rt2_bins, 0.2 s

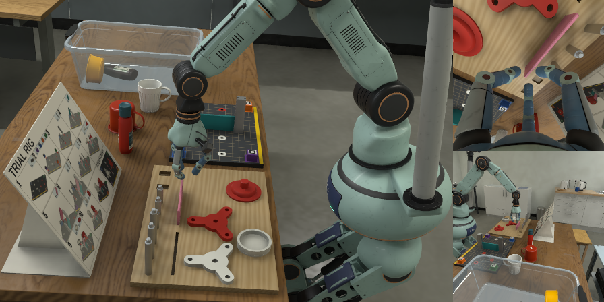R 454 96 101, -1 -1 -100, 100 9 -1, 30, tips 0 -23 146, 19 11 147, -20 12 146. Base. Camera 416 1236 862, -5 -85 -52, -100 0 8

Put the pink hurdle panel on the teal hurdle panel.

0 133 150 123 130 127 116 201 128 128 128 128 128 128 128 128 128 128 128 128
